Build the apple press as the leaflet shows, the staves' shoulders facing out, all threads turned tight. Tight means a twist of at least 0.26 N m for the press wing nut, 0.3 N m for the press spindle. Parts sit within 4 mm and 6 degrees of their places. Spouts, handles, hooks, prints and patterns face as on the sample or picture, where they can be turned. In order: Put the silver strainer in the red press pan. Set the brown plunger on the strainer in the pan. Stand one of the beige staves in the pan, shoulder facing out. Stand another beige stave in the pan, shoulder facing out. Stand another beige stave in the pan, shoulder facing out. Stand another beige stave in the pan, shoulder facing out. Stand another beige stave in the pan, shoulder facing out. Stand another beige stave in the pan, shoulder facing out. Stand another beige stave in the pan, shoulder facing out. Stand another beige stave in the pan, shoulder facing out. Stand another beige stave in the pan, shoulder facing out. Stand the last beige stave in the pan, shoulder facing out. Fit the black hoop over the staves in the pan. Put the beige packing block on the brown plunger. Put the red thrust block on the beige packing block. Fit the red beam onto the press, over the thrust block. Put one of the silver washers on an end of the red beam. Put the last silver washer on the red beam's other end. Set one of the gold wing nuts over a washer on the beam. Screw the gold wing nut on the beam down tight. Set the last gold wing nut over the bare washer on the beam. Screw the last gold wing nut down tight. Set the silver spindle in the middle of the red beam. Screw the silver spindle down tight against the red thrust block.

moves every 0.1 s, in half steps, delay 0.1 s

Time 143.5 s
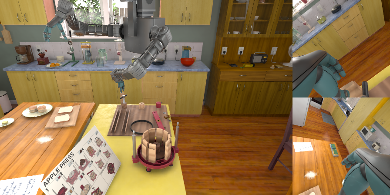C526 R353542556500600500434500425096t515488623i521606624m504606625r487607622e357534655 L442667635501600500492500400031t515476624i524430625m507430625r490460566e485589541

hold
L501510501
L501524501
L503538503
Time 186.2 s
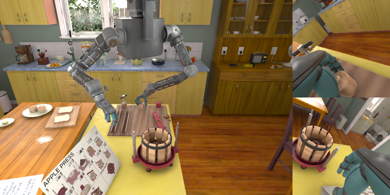C526 R449643466500600500575500434036t515521624i524572626m506573625r490540566e379593553 L488696618499600500585501448064t515493624i523414626m506414625r490460566e588608598

Lt500494500i500504500m500505500
Lt500495500i500505500m500505500
Lm500505500
Lt500496500i500505500m500505500
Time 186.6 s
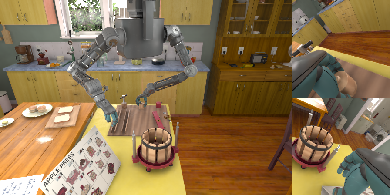C526 R449643466500600500575500434036t515521624i524572626m506573625r490540566e379593553 L488696618499600500585501448050t515485624i523420626m506421626r490460566e588608598

Lt500496500i500505500m500505500
Lt500496500i500505500m500505500
Lt500501500i500506500m500501500
Lt500496500i500502500m500502499
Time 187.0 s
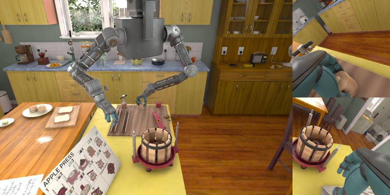C526 R449643466500600500575500434036t515521624i524572626m506573625r490540566e379593553 L488696618499600500585501448043t515483624i523425626m506425626r490460566e588608598

Lt501487498i500505499m500506498r500500498
Lt502478496i499508498m500509497r500500497
Lt502478495i499510498m500510497r500500497
L500492500t502478495i499512498m500512497r500500497
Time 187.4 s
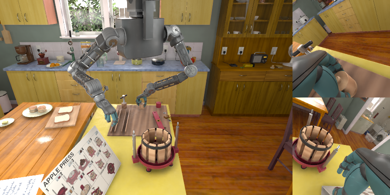C526 R449643466500600500575500434036t515521624i524572626m506573625r490540566e379593553 L488696618499600500585501448040t515481624i524426626m506426625r490460564e588608598

L500484494499498502500r500500497
L503472476500492500500r500500497
L507462454500486500500r500500497
L512458424500480500500
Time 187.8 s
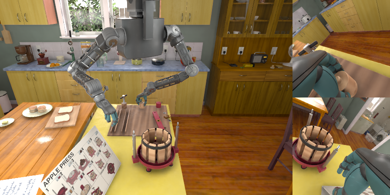C526 R449643466500600500575500434036t515521624i524572626m506573625r490540566e379593553 L488691614499600500587501451040t515481624i524426626m507427625r490460560e590607598

L517456401500472500500t501478495r500499497
L519456389500468500500
L519458389500468500500
L517460386500468500500r500499499
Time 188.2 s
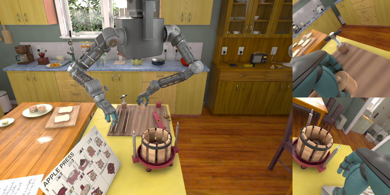C526 R449643466500600500575500434036t515521624i524572626m506573625r490540566e379593553 L492682593499600500595501470040t515481624i524426626m507427625r490459557e597602596

L520460385500466500500
L520460385500466500500
L519460387498468499500
L519460387498468499500
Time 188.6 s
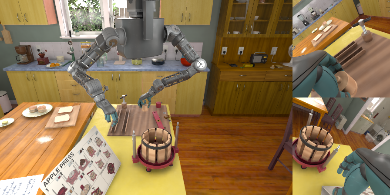C526 R449643466500600500575500434036t515521624i524572626m506573625r490540566e379593553 L496673569499600500600501494040t515481624i524426626m507427625r490458556e601597593

L519460387500466500500
L519460387500466500500e500482471
L519460387500468500500
L520460385500468500500
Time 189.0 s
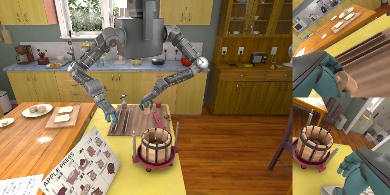C526 R449643466500600500575500434036t515521624i524572626m506573625r490540566e379593553 L500665544499600500598501519040t515481624i524426626m507427625r490458556e602593588

L519460387500466500500
L519460387498466499500
L521460387498468499500
L519460387498468499500
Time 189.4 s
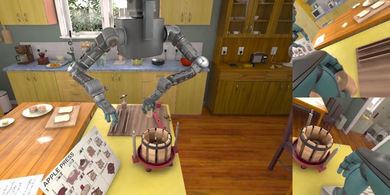C526 R449643466500600500575500434036t515521624i524572626m506573625r490540566e379593553 L504656520499600500590501543040t515481624i524426626m507427625r490458556e599591581

L519460387500466500500
L520464385500466500500
L520470383499466498500e465482450
L522480379498466499500e457482448
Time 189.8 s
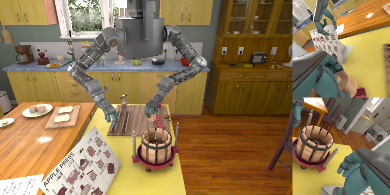C526 R449643466500600500575500434036t515521624i524572626m506573625r490540566e379593553 L509648495499600501577500564040t515481624i524426626m507427625r490458556e594589573

L522494379498466499500
L518520393498468499500
R500500500 L515540408498474499500
L511558434498480499500
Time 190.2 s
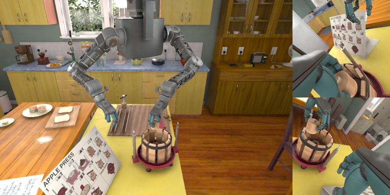C526 R449643466500600500575500434036t515521624i524572626m506573625r490540566e379593553 L513649471499600501560500580040t515481624i524426626m507427625r490458556e583586562

L509562457498486499500e449502476
L505552476e465494483
L504532487498498499500e481494488
L501518496
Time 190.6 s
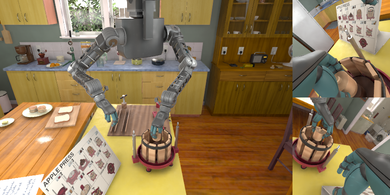C526 R449642466500600500575500434036t515521624i524572626m506573625r490540566e379593553 L514660462499600501553500585040t515481624i524426626m507427625r490458556e571586557

hold
hold
hold
L498508499t502478495m499511497r499499500
L497518497
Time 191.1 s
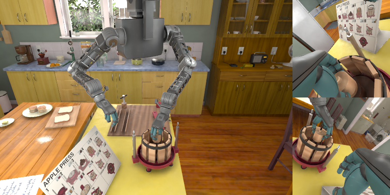C526 R449643466500600500575500434036t515521624i524572626m506573625r490540566e379593553 L514662462499600500553500585040t515481624i524426626m507427625r490458556e570586556

L495524496
L498524499
L500522500
L500518500
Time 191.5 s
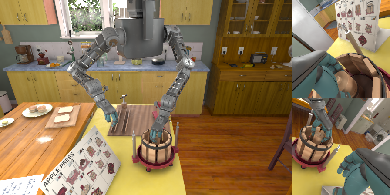C526 R449643466500600500575500434036t515521624i524572626m506573625r490540566e379593553 L514667461499600500553500585040t515481624i524426626m506427625r489457556e567587556

L501514498
L501510498
hold
L499502502501498498500
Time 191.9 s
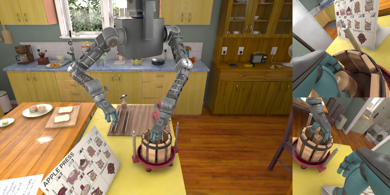C526 R449643466500600500575500434036t515521624i524572626m506573625r490540566e379593553 L514670461499600500553500585040t515481624i524426626m506427625r489457556e564588556

hold
L502502501500500500500
hold
hold
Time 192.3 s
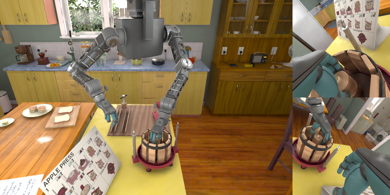C526 R449643466500600500575500434036t515521624i524572626m506573625r490540566e379593553 L513670461500600500552500585040t515481624i524426626m506427625r489457556e564588556

L499502502t501483497i499509498m500508498
Lt500494499i499503499m500503499
Lt500501500i500499500m500499500
Lt500503500i500497500m500497500
Lt500504500i500495500m500495500
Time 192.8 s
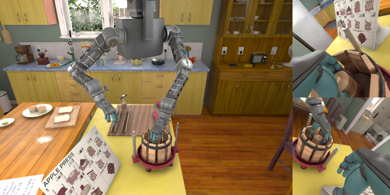C526 R449643466500600500575500434036t515521624i524572626m506573625r490540566e379593553 L514670461500600500552500585043t515483624i524425626m506426625r489457556e564588556

Lt500507500i500491500m500491500r500502504
Lt500504500i500494500m500494500r500501505
Lr501501505
L501498498i500501500r501501505
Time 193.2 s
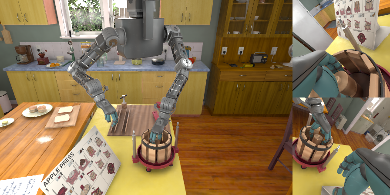C526 R449643466500600500575500434036t515521624i524572626m506573625r490540566e379593553 L514670461500600500552500585057t515489624i524417626m506418625r489458560e564588556

L500490500i500501500r500501505
L500480500r500501504
L500464500
L499448502t500504500i500496500m500496500
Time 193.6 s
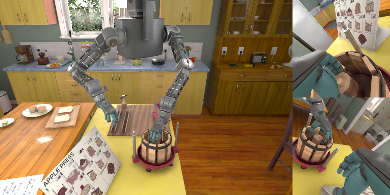C526 R449643466500600500575500434036t515521624i524572626m506573625r490540566e379593553 L514667461500600500552500585056t515489624i524418626m506418625r490460566e566588556

L502436515500504500500e553480503
L504432535502510501500
L506440564502518501500
L505454589502524501500
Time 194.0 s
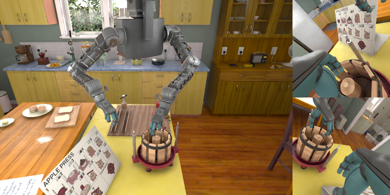C526 R449642466500600500575500434036t515521624i524572626m506573625r490540566e379593553 L514653466500600500556500583063t515492624i524414626m506414625r490460566e576584557

L509472611502530501500
R500500500500502500500 L509486622502534501500e581494556
L508502626502534501500
L509514624502534501500
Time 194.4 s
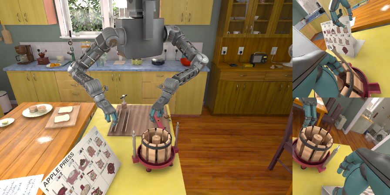C526 R449643466500600500575500434036t515521624i524572626m506573625r490540566e379593553 L516648490500600500573500568064t515493624i524414626m506414625r490460566e594583568

L509526624502534501500
L508532621502534501500
L508532619502534501500
L508532619502532501500e536494553
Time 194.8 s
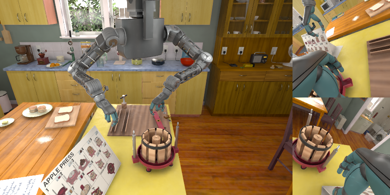C526 R449643466500600500575500434036t515521624i524572626m506573625r490540566e379593554 L518653516500600500588500548064t515493624i524414626m506414625r490460566e606584581

L508534619502532501500
L510532620502534501500
L508532619502534501500
L508532619500532500500
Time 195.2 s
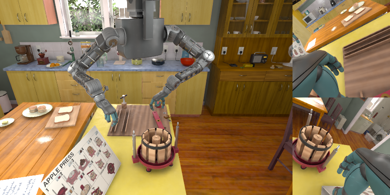C526 R449643466500600500575500434036t515521624i524572626m506573625r490540566e379593554 L520659542500600500597500525064t515493624i524414626m506414625r490460566e613583593

L508532619500532500500
L509530617502532501500
L509530616502532499500e514490536
L509530617502532499500e511492533
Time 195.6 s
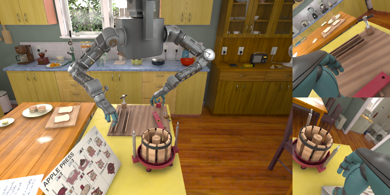C526 R449643466500600500575500434036t515521624i524572626m506573625r490540566e379593554 L522666567500600500600500501064t515493624i524414626m506414625r490460566e617582604

L509530616500532500500e509496534
L509532617500532500500
L509532616502532501500
L509530617502532501500
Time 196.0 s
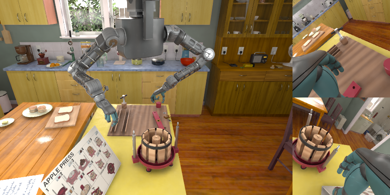C526 R449643466500600500575500434036t515521624i524572626m506573625r490540566e379593554 L524673593500600500597500477064t515493624i524414626m506414625r490460566e620581612

L509530617500532500500
L509532617500532500500e494512548
L508536598502528499500e488518547
L506538577502520499500e485518542
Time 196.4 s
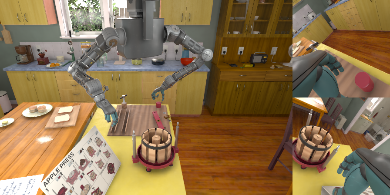C526 R449643466500600500575500434036t515521624i524572626m506573625r490540566e379593554 L526680618500600500589500455064t515493624i524414626m506414625r490460566e619582620

L506532543500512500500e489514524
L504524522500506500500
hold
hold
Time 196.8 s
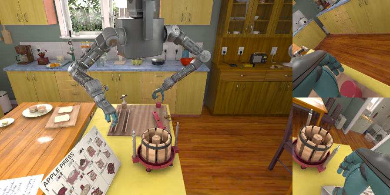C526 R449643466500600500575500434036t515521624i524572626m506573625r490540566e379593554 L527686626500600500585500448064t515493624i524414626m506414625r490460566e617585626

hold
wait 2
L501512496
L502526492499500502500
L502540492
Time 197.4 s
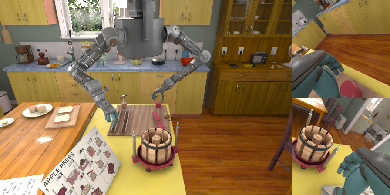C526 R449643466500600500575500434036t515521624i524572626m506573625r490540566e379593554 L527687626500600500586500448064t515493624i524414626m506414625r490460566e616586625

L504548495
L501540498
L500524500
L500510500
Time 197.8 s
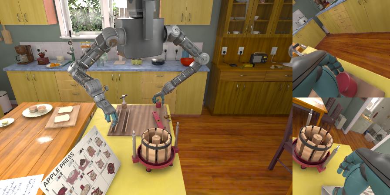C526 R449643466500600500575500434036t515521624i524572626m506573625r490540566e379593554 L527696625499600500586501448064t515493624i524414626m506414625r490460566e614590622

hold
L500500500
hold
Lt500494500i500504500m500505500
hold
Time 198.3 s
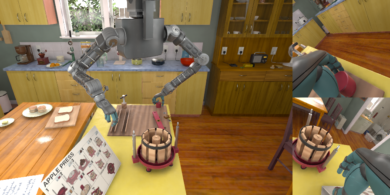C526 R449643466500600500575500434036t515521624i524572626m506573625r490540566e379593554 L527697625499600500586501448063t515493624i524414626m506414625r490460566e613590622

Lt500494500i500504500m500505500
Lt500496500i500505500m500505500
Lt500496500i500505500m500505500
Lt500496500i500505500m500505500
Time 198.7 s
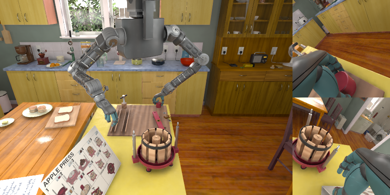C526 R449643466500600500575500434036t515521624i524572626m506573625r490540566e379593554 L527697625499600500586501448050t515485624i524420626m506421625r490460566e613590622

Lt500496500i500505500m500505500
Lt500496500i500506500m500505500
Lt500501500i500506500m501500500
Lt500495499i499502499m500502499
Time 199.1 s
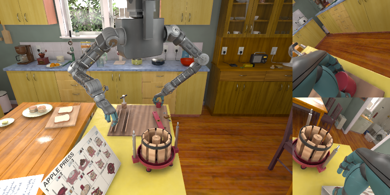C526 R449643466500600500575500434036t515521624i524572626m506573625r490540566e379593554 L527697625499600500586501448042t515483625i524426626m506426626r490460566e613590622

Lt501486498i499505499m500506498r500500497
Lt502478495i499508498m500510497
Lt502478495i499510498m500510497r500500497
L499494498t501478495i499512498m500511497r500500497
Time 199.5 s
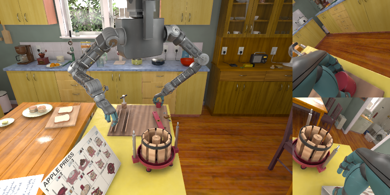C526 R449643466500600500575500434036t515521624i524572626m506573625r490540566e379593554 L527697625499600500586501448040t516481624i524426625m506426625r490460563e613590622

L498486491500498500500
L497474468500492500500r500500497
L496466444500486500500r500499497
L494460417500478500500
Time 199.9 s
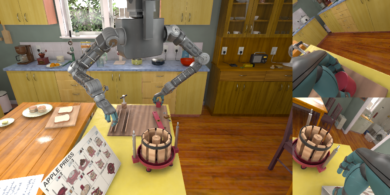C526 R449643466500600500575500434036t515521624i524572626m506573625r490540566e379593554 L527693620499600500587501452039t515481624i524426626m506426625r490460560e614589622

L492458395500470500500r500499497
L491458383498468499500
L490458380498468499500
L489460382500466500500r500499499
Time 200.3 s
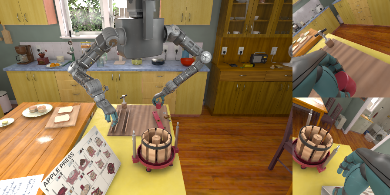C526 R449643466500600500575500434036t515521624i524572626m506573625r490540566e379593554 L525685598500600500596500471039t515481624i524427626m506426625r490458557e616587618

L489460382500466500500
L489460382499468502500
L491460384498468501500
L493462385498468499500e492502458
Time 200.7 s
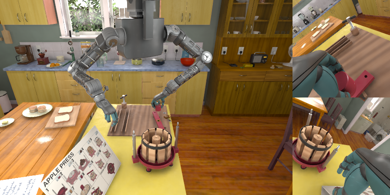C526 R449643466500600500575500434036t515521624i524572626m506573625r490540566e379593554 L523676572499600500600501495039t515481624i524427626m506426625r490457556e615587611

L490462386500468500500e489502453
L491460383500468500500
L490460386500468500500
L491460384498468499500t503478495r500499500
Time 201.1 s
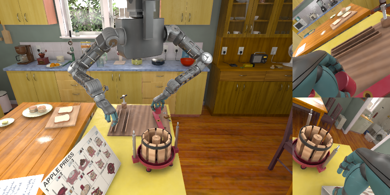C526 R449643466500600500575500434036t515521624i524572626m506573625r490540566e379593554 L521668547499600500598501519039t515481624i524427626m506426625r490457556e613588602

L491460384498468499500
L491460384498468499500
L492460387498468499500
L490460386500468500500
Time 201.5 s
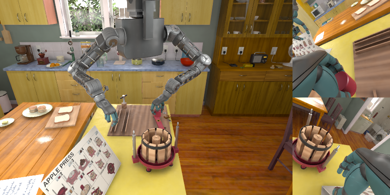C526 R449643466500600500575500434036t515521624i524572626m506573625r490540566e379593554 L519659523500600500591500542039t516481624i524426626m506427625r490456556e607589591

L491460384500468500500
L490462380498468499500e457492435
L491466376498466499500e451490433
L490472372498466499500e441492432
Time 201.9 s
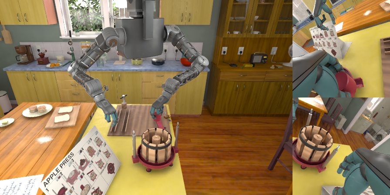C526 R449643466500600500575500434036t515521624i524572626m506573625r490540566e379593554 L517652497500600500578500563039t516481624i524426626m506427625r490456556e599589578

L490482374498466499500e430492433
L491490378498466499500e425488436
L491496389498470499500
L495500419498478499500
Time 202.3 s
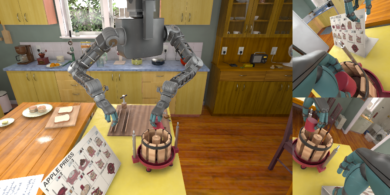C526 R449643466500600500575500434036t515521624i524572626m506573625r490540566e379593554 L514648471499600500560500580039t516481624i524426626m506427625r490456556e584587564

L497502449498486499500
L501504477
L500500494498498499500
hold
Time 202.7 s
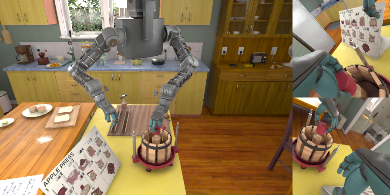C526 R449643466500600500575500434036t515521624i524572626m506573625r490540566e379593554 L513649461499600500552500585039t516481624i524426626m506427625r490456556e574585557

hold
L500508500
L502516499
L502522501501500502500
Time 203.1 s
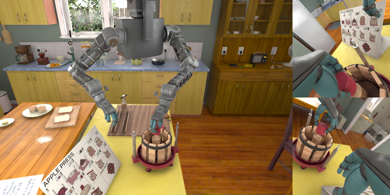C526 R449643466500600500575500434036t515521624i524572626m506573625r490540566e379593554 L514650461500600500552500585039t516481624i524426626m506427625r490456556e574585557

L502524501
L500522500e492502498
L500518500e496496493
L501514498e498492493
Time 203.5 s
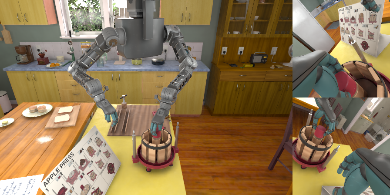C526 R449643466500600500575500434036t515521624i524572626m506573625r490540566e379593554 L514655462498600500552500585039t516481624i524426626m506427625r490456556e572587558

L501514498e498492493
L498510499e498492493
L500508500e500494494
hold
